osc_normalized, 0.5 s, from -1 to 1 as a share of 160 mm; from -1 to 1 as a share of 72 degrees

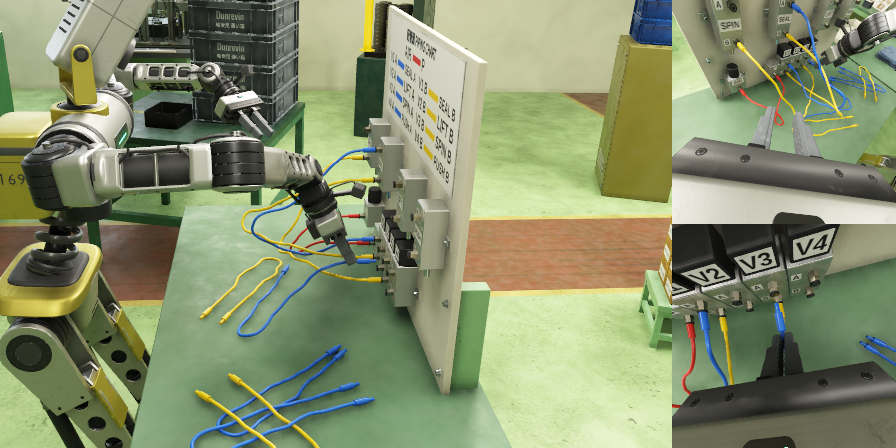R 556 -33 122, 47 1 -88, 2 -100 0, 4. L 380 339 280, 61 -61 -51, -71 -71 0, 26. Base. Camera 383 -1331 758, 10 91 -39, 99 -9 3

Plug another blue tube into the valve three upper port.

[0.088, 0.000, 0.000, 0.000, 0.000, 0.000, 0.99, 0.000, 0.000, 0.000, 0.000, 0.000, 0.000, 0.53, 0.000, 0.000, 0.000]
